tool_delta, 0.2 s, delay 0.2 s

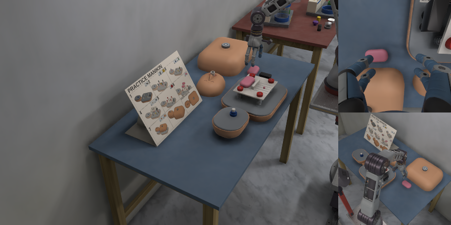R 420 981 1778, -1 100 0, -51 0 -86, 93, tips 18 -55 146, 18 55 147, -18 55 147, -18 -55 147. Base. Camera 1108, -3 60 80, 100 5 0

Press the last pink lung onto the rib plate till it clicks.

R483426555500499497501t500500500i500500500m500500500r500499500
